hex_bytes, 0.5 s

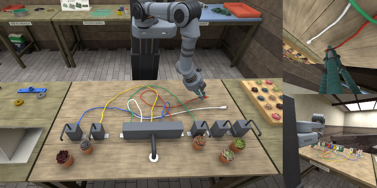R 385 670 621, 57 82 8, -81 58 -11, 13. Base. Camera 719, 0 72 69, 100 0 0

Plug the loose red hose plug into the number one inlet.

8AF70A69680AAACBBDFFC800800800
